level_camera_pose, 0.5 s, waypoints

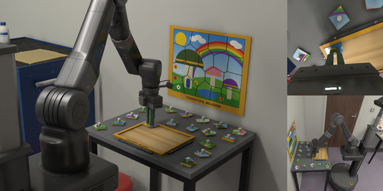R 33 626 1512, 0 100 0, 52 0 -86, 10. Base. Camera 1454, 0 32 95, 100 -1 0
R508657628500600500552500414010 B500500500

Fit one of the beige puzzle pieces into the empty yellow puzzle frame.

R508657628500600500552500415027
